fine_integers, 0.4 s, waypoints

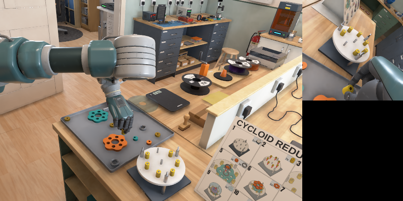R 408 -262 115, 0 1 -100, -8 -100 -1, 2, tips 16 35 124, 16 60 125, 7 45 63, -10 43 56, -22 42 51. Base. Camera -46 -775 659, 65 56 -51, 70 -70 12
40787,-26164,11483,-31302,1238,2,210,1555,3535,12376,1617,5990,12514,651,4501,6251,-995,4320,5569,-2185,4172,5089,0,0,0

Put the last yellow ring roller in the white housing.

44588,-37635,13799,-31294,1262,28,0,1692,4780,11972,1752,4727,12058,649,4506,6245,-1008,4349,5557,-2146,4173,5081,2,1,-1
